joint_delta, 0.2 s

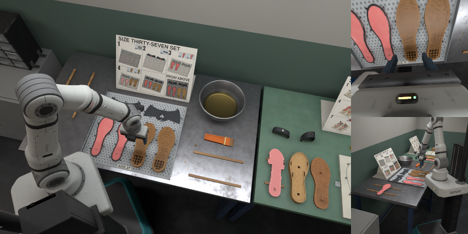R joints 84 14 137 0 29 -44, 93 -343 989, 0 0 -100, -65 -76 0, 67. Torso joints 570. Base. Camera -427 -276 2105, 43 -22 -88, -45 -89 0

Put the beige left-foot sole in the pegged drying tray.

R499489494500520501500 B500500500
